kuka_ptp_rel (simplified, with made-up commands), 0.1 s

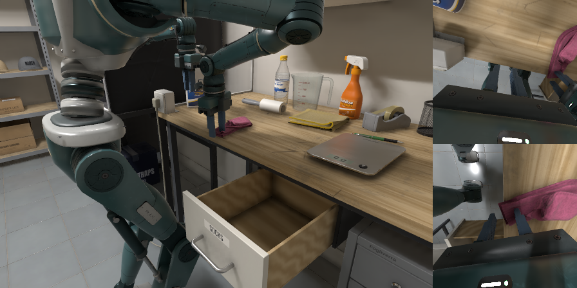R joints 78 38 -115 126 57 -70 -6, 304 -119 818, 7 3 -100, 97 23 8, 39. L joints 73 36 -85 123 -104 93 -93, 342 96 926, 1 0 -100, 1 -100 0, 24. Torso joints 420. Base. Camera -185 -761 1105, 56 74 -38, 79 -61 -3

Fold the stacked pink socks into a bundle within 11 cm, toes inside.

R: PTP_REL {A1 -0.01, A2 -0.16, A3 0.12, A4 -0.74, A5 0.31, A6 0.27, A7 -0.56}
R: GRIP(27.2)
